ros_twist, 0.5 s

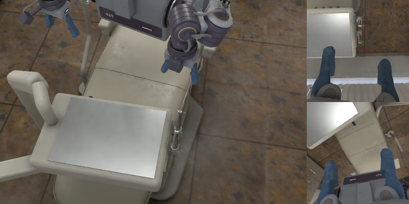R 367 -38 1201, 0 0 -100, 0 -100 0, 72. L 358 321 1189, 0 0 -100, 0 100 0, 72. Base. Camera 843 505 1880, -46 -25 -85, -45 89 -2

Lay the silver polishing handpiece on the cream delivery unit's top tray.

right_twist: {linear: {x: 0.000, y: 0.000, z: 0.000}, angular: {x: 0.00, y: 0.00, z: 0.00}}
right_gripper: {position: 0.072}
left_twist: {linear: {x: 0.000, y: 0.000, z: 0.000}, angular: {x: 0.00, y: 0.00, z: 0.00}}
left_gripper: {position: 0.072}
cmd_vel: {linear: {x: 0.045, y: 0.035}, angular: {z: -0.161}}
